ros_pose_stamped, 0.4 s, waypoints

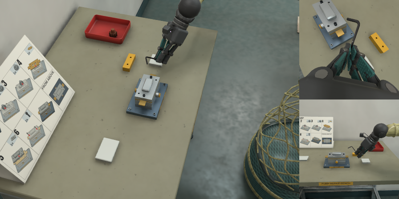R 789 -62 87, 47 33 -82, 41 -90 -12, 4. Camera 931 1039 1132, -6 -65 -76, -100 8 0
pose: {position: {x: 0.7890, y: -0.0624, z: 0.0866}, orientation: {x: -0.936, y: -0.183, z: -0.276, w: 0.120}}
gripper: {position: 0.0042}

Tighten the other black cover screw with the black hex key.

pose: {position: {x: 0.8207, y: -0.0185, z: 0.1074}, orientation: {x: -0.839, y: -0.395, z: -0.371, w: -0.042}}
gripper: {position: 0.0000}
